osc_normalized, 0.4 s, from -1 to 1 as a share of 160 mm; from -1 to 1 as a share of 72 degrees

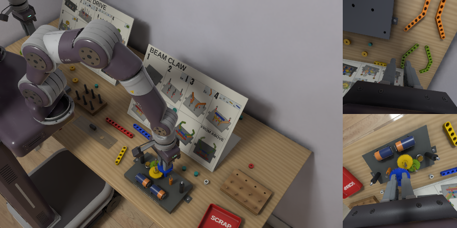R 193 -536 102, 0 0 -100, 22 98 0, 13. L 290 299 156, 0 0 -100, -1 100 0, 23. Base. Camera -215 -895 1029, 49 40 -78, 64 -77 0

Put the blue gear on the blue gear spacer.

[0.001, -0.003, -0.065, 0.000, 0.000, 0.000, 1.00, 0.000, 0.000, 0.000, 0.000, 0.000, 0.000, 0.51, 0.000, 0.000, 0.000]
